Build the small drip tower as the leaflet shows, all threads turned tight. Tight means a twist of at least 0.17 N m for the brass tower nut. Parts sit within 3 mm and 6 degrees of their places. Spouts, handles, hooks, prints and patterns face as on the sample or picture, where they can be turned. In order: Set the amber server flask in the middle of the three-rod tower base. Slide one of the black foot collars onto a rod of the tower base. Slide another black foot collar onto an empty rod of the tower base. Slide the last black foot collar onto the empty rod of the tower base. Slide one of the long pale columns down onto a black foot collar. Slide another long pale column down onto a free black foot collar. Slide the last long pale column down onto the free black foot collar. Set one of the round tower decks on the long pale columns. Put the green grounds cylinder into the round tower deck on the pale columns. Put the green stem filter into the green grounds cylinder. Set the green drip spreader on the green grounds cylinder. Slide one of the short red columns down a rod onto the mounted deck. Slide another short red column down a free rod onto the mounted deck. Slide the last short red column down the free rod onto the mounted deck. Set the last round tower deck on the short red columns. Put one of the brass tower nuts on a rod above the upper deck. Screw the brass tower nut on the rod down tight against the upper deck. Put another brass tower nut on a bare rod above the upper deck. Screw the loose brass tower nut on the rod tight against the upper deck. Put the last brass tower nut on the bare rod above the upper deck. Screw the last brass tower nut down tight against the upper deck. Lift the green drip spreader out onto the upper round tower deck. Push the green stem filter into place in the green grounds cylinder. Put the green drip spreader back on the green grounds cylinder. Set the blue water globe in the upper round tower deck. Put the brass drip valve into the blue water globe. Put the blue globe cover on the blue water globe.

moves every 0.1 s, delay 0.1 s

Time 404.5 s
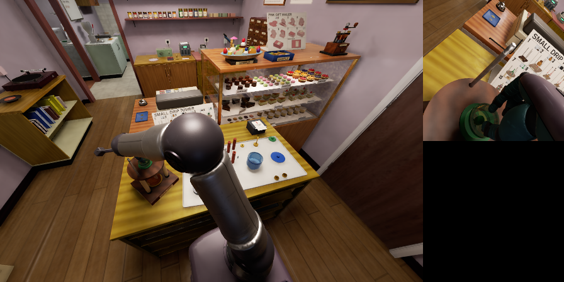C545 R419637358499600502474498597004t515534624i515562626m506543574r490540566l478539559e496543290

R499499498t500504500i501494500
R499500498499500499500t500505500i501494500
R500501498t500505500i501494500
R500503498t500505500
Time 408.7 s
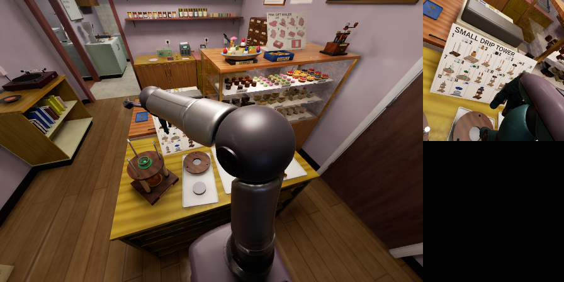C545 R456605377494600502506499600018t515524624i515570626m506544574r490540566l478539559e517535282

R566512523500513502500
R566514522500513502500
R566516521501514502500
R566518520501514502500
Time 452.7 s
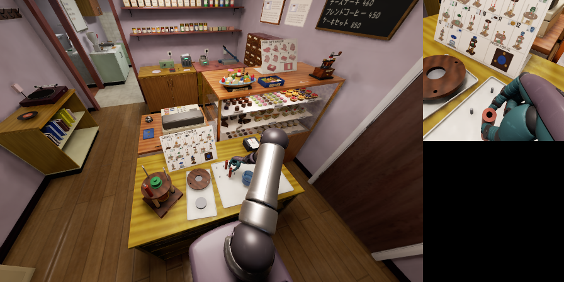C545 R537712395459587472444500583007t515530624i516561625m507544568r491541560l479540554e561594345

R462447498500485500500
R455447497500486500500m500500497l500501499
R450448496500487500500r499501498l500501499
R448450495499489500500
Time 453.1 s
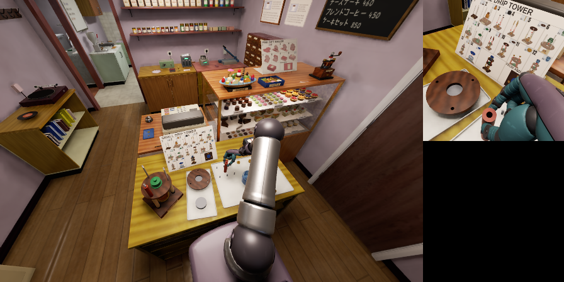C545 R524693395464587465430500571007t515530624i516561625m507544564r491541557l479540552e549579342

R447451493499491500500
R447452492499494500500e468468483
R447453490500496501500e469468481
R448453489t503517495m500501499r500501499l500501500
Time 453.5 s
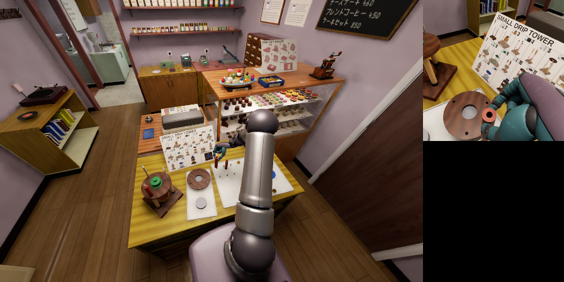C545 R507676393468587461423500564007t515530624i516561625m507544563r490542556l479541551e539567337

R448453488
R448453486500500500500
R448453484500501500500
R449454483500502500500
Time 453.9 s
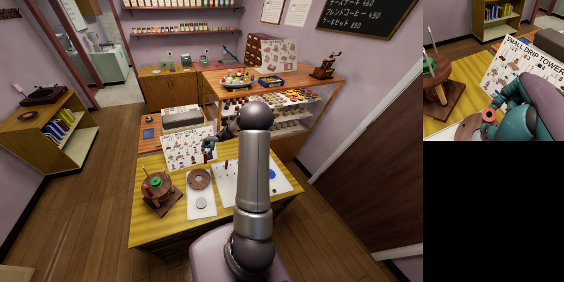C545 R491663390468586461422500563008t516530624i516561625m507545563r490543556l478542551e532559330

R449455481500503501500
R449456479500503500500
R448458477500504500500
R447461475500504500500
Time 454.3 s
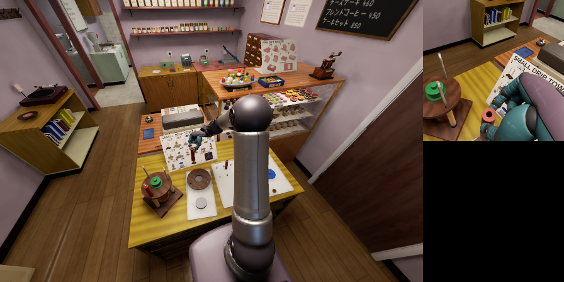C545 R474647384467587462424500565008t516530624i516561625m507545562r490543556l478542551e526550319

R446464473500504501500
R445471471500504501500
R446478470500504500500
R450490472500503500500
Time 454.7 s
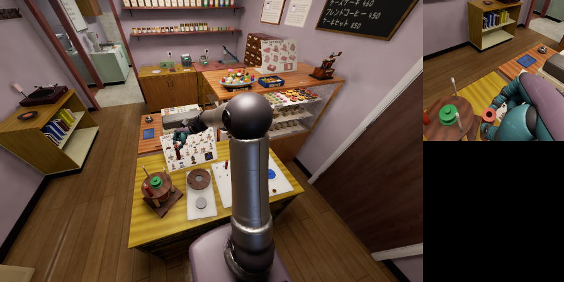C545 R455635376465586464427500568008t516530624i516561625m507545562r490543556l478542551e521543309

R456500475500502500500e484498490
R468510481
R479516487
R490517492500501500500
